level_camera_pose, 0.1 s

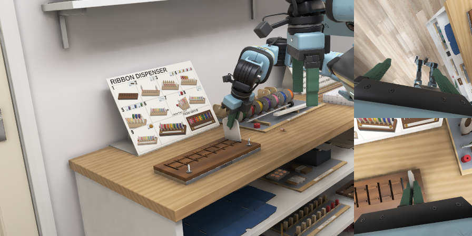R 154 434 1386, -23 90 36, 74 -8 66, 5. L 239 203 815, 0 100 0, 6 0 100, 110. Base. Camera 523, -2 28 96, 100 8 0
R539608596477590536574492566005 L560551454500600500506500600110 B500500500

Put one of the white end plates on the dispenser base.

R539609596471588537575497566000
